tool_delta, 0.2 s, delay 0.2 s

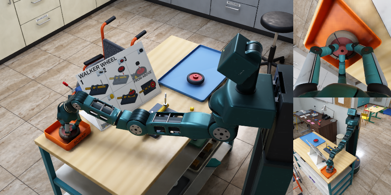R -390 1148 1145, -14 99 8, 87 16 -46, 22, tips 0 -19 152, 17 10 151, -17 10 152. Base. Camera 1201, -1 64 77, 100 2 0

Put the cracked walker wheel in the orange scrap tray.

R500500503500500501505t500497500i502502500m498502500 B500500500
